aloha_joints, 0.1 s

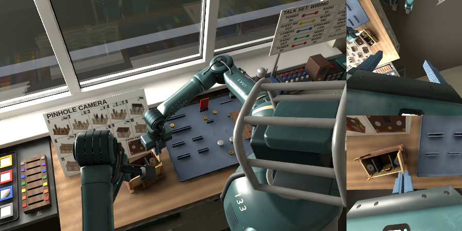R joints 81 52 -102 102 -100 72 95, 446 -250 155, 1 0 -100, -68 -73 0, 3. L joints 122 34 -79 93 -60 115 -112, 390 146 566, 0 0 -100, 0 100 0, 110. Torso joints 499. Base. Camera 171 393 1226, 19 -60 -77, -96 -28 -2
[2.123, 0.601, -1.381, 1.626, -1.042, 2.012, -1.949, 1.00, 1.408, 0.906, -1.779, 1.773, -1.750, 1.263, 1.653, 0.03, 0.499, 0.000, 0.000, 0.000]

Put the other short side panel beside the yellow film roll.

[2.123, 0.601, -1.381, 1.625, -1.042, 2.012, -1.949, 1.00, 1.399, 0.904, -1.782, 1.769, -1.757, 1.254, 1.645, 0.00, 0.499, 0.000, 0.000, 0.000]
